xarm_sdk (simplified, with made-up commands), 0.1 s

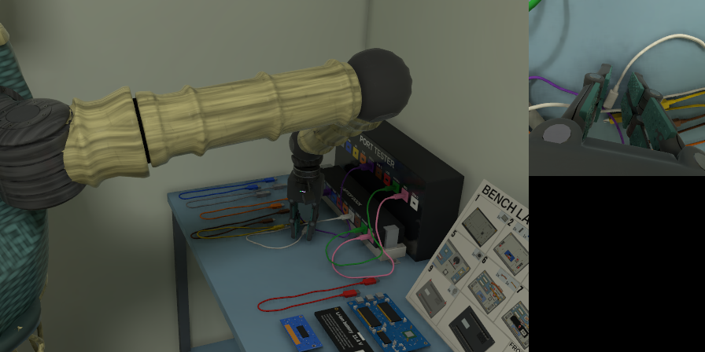R 762 -286 20, -1 0 -100, -30 95 1, 25. Base. Camera -471 -927 862, 76 47 -45, 53 -85 2
arm.set_servo_cartesian([762.1, -286.0, 20.5, 179.6, -0.2, -162.6])
arm.set_gripper_position(186)
base.move(0.0, 0.0, 0.0)

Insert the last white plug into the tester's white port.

arm.set_servo_cartesian([766.2, -285.3, 21.2, 179.9, 0.2, -168.1])
